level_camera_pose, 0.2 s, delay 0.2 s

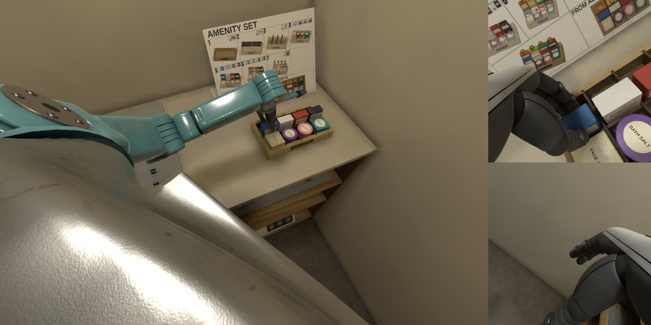R 312 738 -195, 0 100 0, 93 0 36, 96, tips 15 -12 123, 21 106 124, 4 106 125. L 85 544 491, 27 96 -12, 38 -22 -90, 23, tips 16 -27 124, 24 -64 126, 6 -65 125. Base. Head 40 58. Camera 1469, 0 85 53, 100 0 0
R578684201500600500593500536096t500500500i500500500m500500500 L521636373527596488538478410023t500500500i500500500m500500500 B500500500 E500500

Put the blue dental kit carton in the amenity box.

L521635373526596488539478410027t500502500i500497500m500498500 E499500
